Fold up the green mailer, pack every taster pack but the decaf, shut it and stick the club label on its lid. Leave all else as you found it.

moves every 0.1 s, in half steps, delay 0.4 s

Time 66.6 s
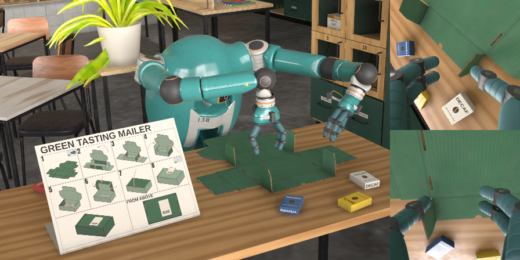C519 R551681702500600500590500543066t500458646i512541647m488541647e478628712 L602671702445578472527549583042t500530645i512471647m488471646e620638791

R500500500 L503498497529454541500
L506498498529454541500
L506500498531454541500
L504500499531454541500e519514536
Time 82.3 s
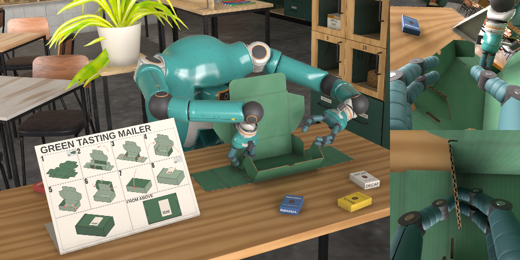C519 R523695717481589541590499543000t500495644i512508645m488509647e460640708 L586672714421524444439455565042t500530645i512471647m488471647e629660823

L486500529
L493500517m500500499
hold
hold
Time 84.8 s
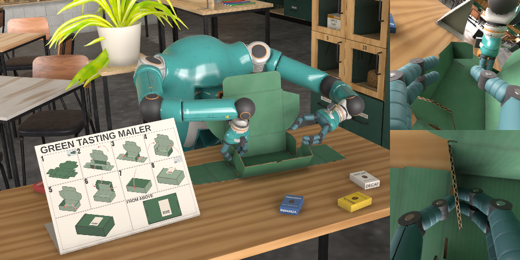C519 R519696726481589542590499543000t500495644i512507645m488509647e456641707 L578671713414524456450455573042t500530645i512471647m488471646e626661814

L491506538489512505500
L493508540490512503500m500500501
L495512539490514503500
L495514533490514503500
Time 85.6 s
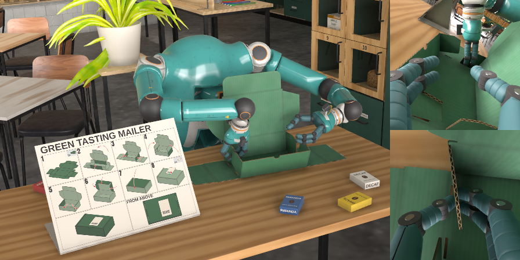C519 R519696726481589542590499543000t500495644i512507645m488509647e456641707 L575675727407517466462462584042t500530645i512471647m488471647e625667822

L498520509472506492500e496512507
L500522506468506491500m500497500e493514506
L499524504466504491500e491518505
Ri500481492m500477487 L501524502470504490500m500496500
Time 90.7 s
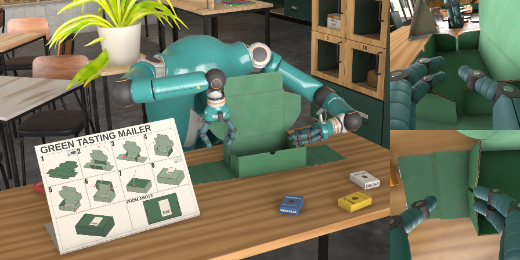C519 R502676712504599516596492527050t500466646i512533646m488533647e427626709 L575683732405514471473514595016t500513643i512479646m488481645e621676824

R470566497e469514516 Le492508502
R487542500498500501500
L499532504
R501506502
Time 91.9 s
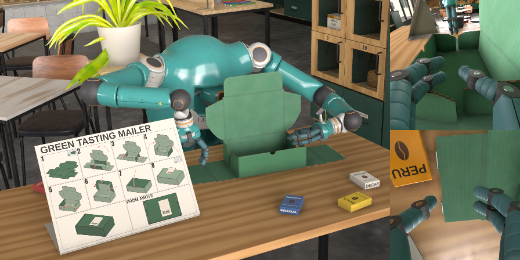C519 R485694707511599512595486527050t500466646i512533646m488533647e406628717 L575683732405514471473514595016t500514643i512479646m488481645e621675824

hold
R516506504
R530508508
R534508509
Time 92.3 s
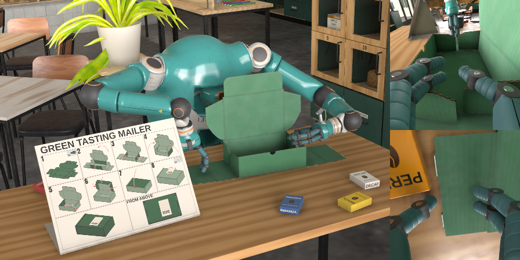C519 R485698708511599511595486527050t500466645i512533646m488533647e406630717 L575683732405514471473514595016t500514643i512479646m488481645e621675824

R530508508
R521506506
R513506502t500504500
R506500500503500497500t500507500
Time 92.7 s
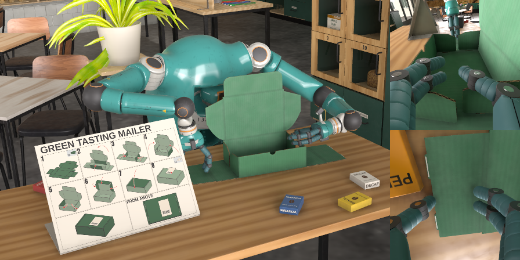C519 R489698709510599511596487527052t500464645i512533646m488533647e410632715 L575683732405514471473513595016t500514643i512479646m488481645e621675824

R504494501t500509500
R504484501502500493500t500510499
R506474500503500491500t500511499
R509468502505500488500t500512499
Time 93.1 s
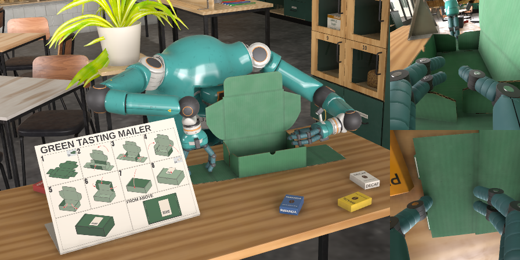C519 R490698709510599511596488527056t500460646i512533646m488533647e412633714 L574683732405514471473513595016t500514643i512479646m488481645e621675824

R511466503505500488500
R516468504503502489500t500513498
R520470504503502489500t500514498
R523470506503500489500t500515497
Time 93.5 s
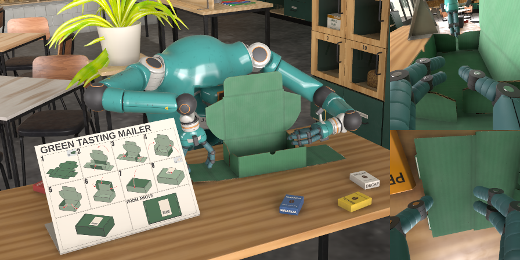C519 R490693709514598513595483526055t500461646i512533646m488533647e409631716 L574683732405514471473514595016t500514643i512479646m488481645e621675824

R525474507505500488500t500516497e498490501
R527478506505500488500t500516497e498492501
R527482506505500488500t500516497e498498501
R523492506t500516497e500498500
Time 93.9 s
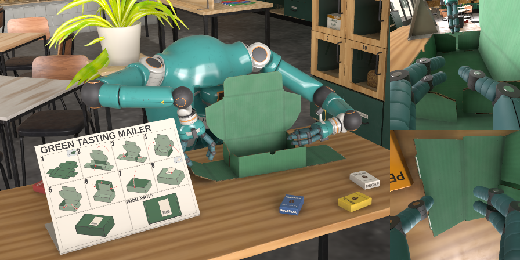C519 R492687710521597514594476525054t500462646i512533646m488533647e408628717 L574683732405514471473514595016t500514643i512479646m488481645e621675824

Rt500514498
R511508503503498495500
hold
Rt500506500
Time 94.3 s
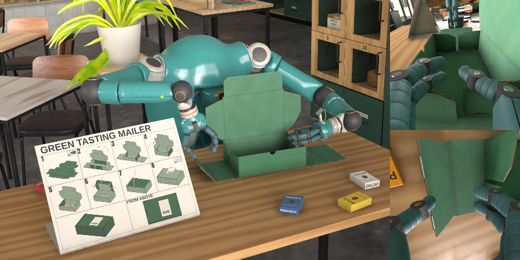C519 R495682711525596515593472524048t500467644i512533646m488533647e408626717 L574683732405514471473513595016t500514643i512479646m488481645e621676824

Rt500503501
Rt500501501
Rt500500502
Rt500499501
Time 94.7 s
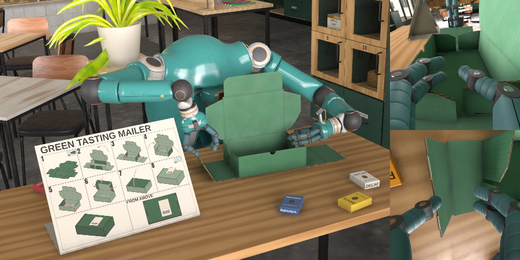C519 R495682711526595515593471524042t500474643i512533646m488533647e408626717 L574683732405514471473513595016t500514643i512479646m488481645e621675824

Rt500499501
Rt500500501
R504510501503500495500
R481518493505500490500
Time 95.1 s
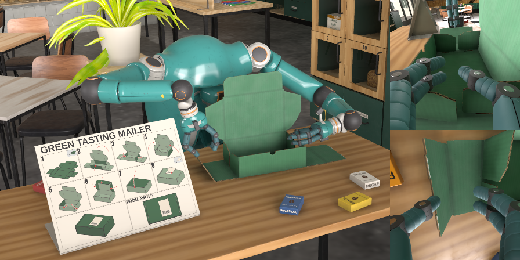C519 R495682711526595515593471524047t500469645i512533646m488533647e408626717 L574683732405514471473513595016t500514643i512479646m488481645e621676824

R458524485506500486500
R444526481506502484500t500506499
R447526483505502482500t500501499
R464540486508502477500t500498499
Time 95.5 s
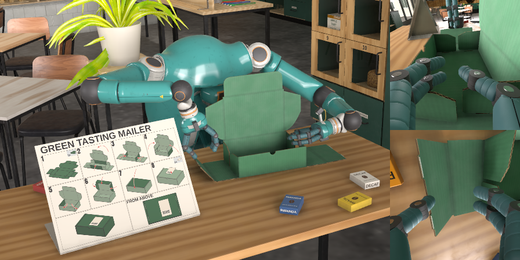C519 R494683710528595516592469524052t500464646i512533646m488533647e405626718 L575683732405514471473513595016t500514643i512479646m488481645e621676824

R485548492509502474500
R504536499506502477500t500498500
R520516502503502482500
R531502507504502484500t500499500
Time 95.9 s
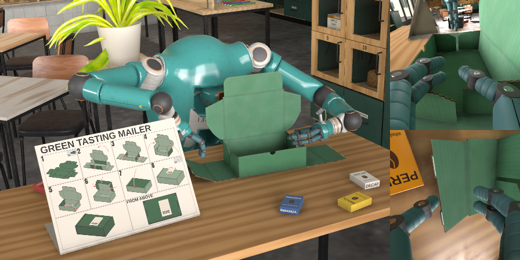C519 R484689707541589520587455521048t500468646i512533646m488533647e394624727 L575683732405514471473514595016t500514643i512479646m488481645e621675824

R540494509506502484500
R545478503510502484500
R546458499514502483500
R542434502511502482500e508492493
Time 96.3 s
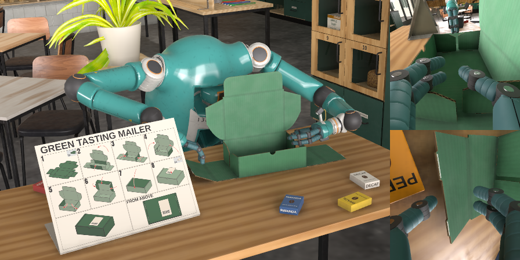C519 R487694708554581523580442518049t500467645i512533646m488533647e392627728 L575683732405514471473514595016t500514643i512479646m488481645e621675824

R540426509507502481500
R541436511504500484500
R543454510503500489500t500502500
R545460511504500493500
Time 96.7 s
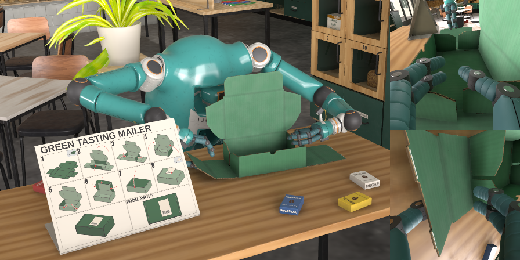C519 R496685709564572528572432512051t500465645i512533646m488533647e394628726 L575683732405514471473514595017t500514643i512479646m488481645e621675824

R548460513502502493500
R566462518t500503500
R582468523500500500500e557508460
R591482525500498508500e577506452
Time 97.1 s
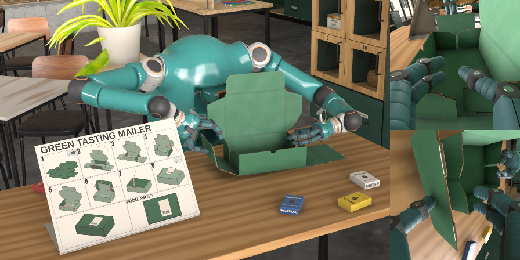C519 R505673712570565529566425510051t500465645i512533646m488533647e396628725 L575683732405514471473514595017t500514643i512479646m488481645e621675824

R589498523496498516500e592504451
R584520523494498521500e601502455
R573540522492498523500
R554546513494498523500
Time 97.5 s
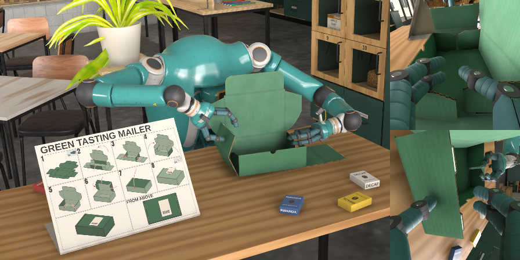C519 R520666716569566529566426510050t500466646i512533646m488533647e408629717 L574683732405514471473514595017t500514643i512479646m488481645e621675824

R534544509495498518500
R515530502497500509500t500499500
hold
Rt500498500
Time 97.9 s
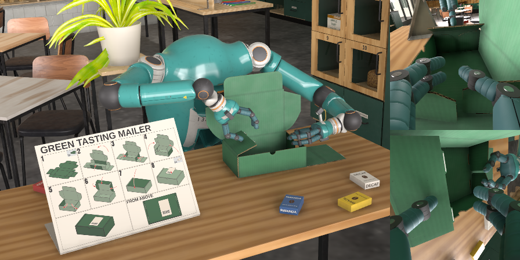C519 R535672721557578527577438515048t500468645i512533646m488533647e427630709 L574683732405514471473514595017t500514643i512479646m488481645e621675824

Rt500497500
R497496497501500498500t500496501
R474472489503500489500
R446450481505502482500t500495501
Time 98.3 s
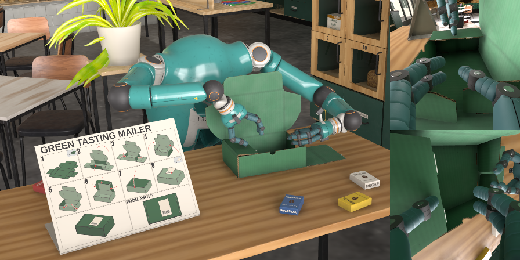C519 R537676721554580526580442516047t500469645i512533646m488533647e431630708 L575683732405514471473514595017t500514643i512479646m488481645e621675824

R419456474508502477500
R405476470508502477500e386486551
R398490466507502481500
R396496467504502484500
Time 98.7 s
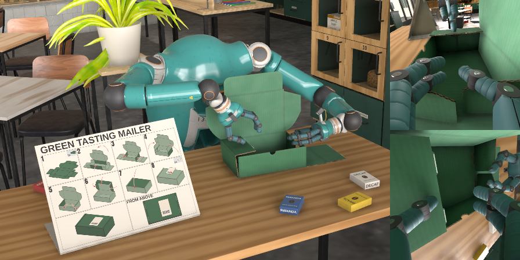C519 R531670719560576526576436514049t500467646i512533646m488533647e422629710 L575683732405514471473514595017t500514643i512479646m488481645e621675824

R394504467505502488500
R397508469503500491500t500502500
R405524468503500491500
R419548472
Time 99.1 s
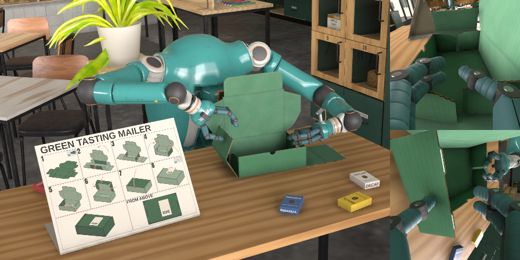C519 R510666713570565528566425510052t500464646i512533646m488534647e399626723 L575683732405514471473514595017t500514643i512479646m488481645e621675824

R453574483e489504512
R493586498499498502500e502522493
R531566514494500502500e513532481
R555540523492500500500
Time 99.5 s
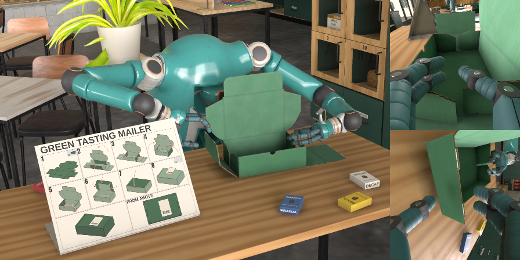C519 R489671707575560529561421507051t500465646i512533646m488534647e387621734 L575683732405514471473514595017t500514643i512479646m488481645e621675824

R568524525
R576516523
R570502519
R562492517
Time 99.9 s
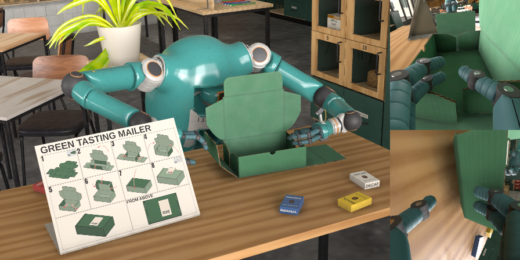C519 R493685709574561527561421510051t500465646i512533646m488534647e389626731 L575683732405514471473514595017t500514643i512479646m488481645e621675824

R555488515m500500499
R553486515501500502500
R552490514498500509500e541496471 L499524504
R547498511496498516500 L499516504
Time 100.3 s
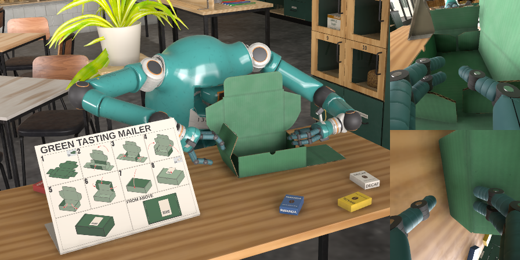C519 R507686714574561527561421511051t500465646i512533646m488533647e396633724 L575683732405514471473514595017t500514643i512479646m488481645e621675824

R534504509497496524500m500501501 L499510504
R518506505499496532500m500501501 L499506504
R511506503500496534500m500500501 L499504502m500499501
R511508503500496535500m500499501 L499502502
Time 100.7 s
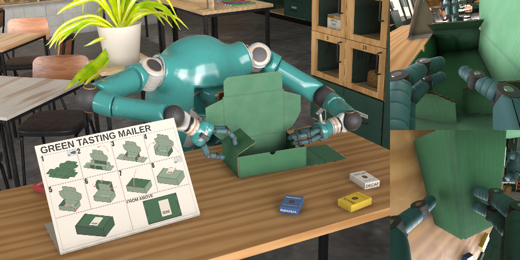C519 R517683717571566527565425512050t500465646i512533646m488533646e405633718 L575683732405515471473513595018t500514643i512479646m488480645e621675824

R509510503500496535500
R507510504500494535500
R506510505500492535500m500497500
R506512505502492535500
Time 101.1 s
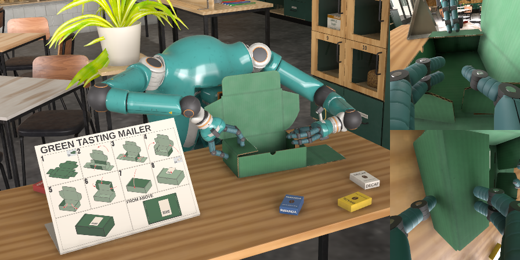C519 R520685718552580528580442515051t500465646i512533646m488535647e416631712 L574682733405514472473511596024t500519645i512479646m488477647e622675824

R504512505503494532500e565488487
R504512505502494529500m500497500
R503506503501496518500m500497500
hold
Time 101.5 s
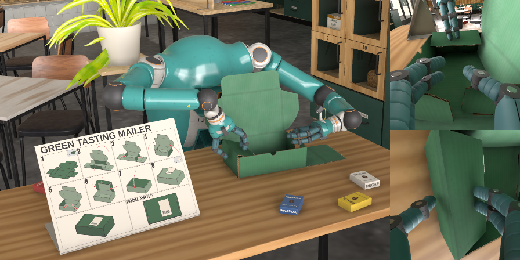C519 R521687718529591531591464519051t500465646i512533646m488534647e430629708 L574682733405514472473511596025t500520645i512479646m488477647e622675824

hold
hold
R500506500t500501499i500499500m500498499
R500516500504498507500t500506500i500495500m500499500 L500506500
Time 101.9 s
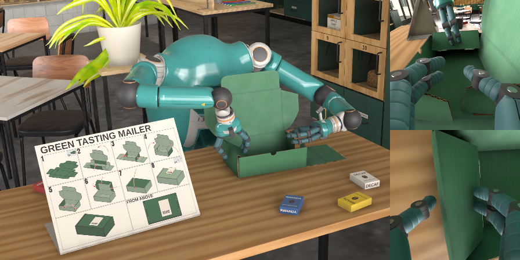C519 R521688719516593533595477520050t500465646i512533646m488533647e438628707 L574682733405514472473511596025t500521645i512479646m488477647e622675824

R498526501508496514500 L500504500
R499528498509494516500t500505500i500495500 L502502499
R498530499509494516500t500505500i500495500 L502500499
R498530499510496518500t500505500i500495500m500499500 L500500500
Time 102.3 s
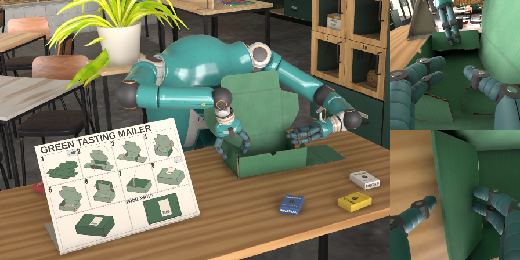C519 R521689719514593534595478521048t500467645i512532646m488532646e439628707 L574682733405514472473511596025t500521645i512479646m488477647e622675824

R496532499510496518500t500505500i500501500m500499500 L500500500
R493526498t500505500m500499500 Lt500501500i500499500
R489520497502498506500t500505498i500494499m500494499
Rt500516494i500482496m500485497
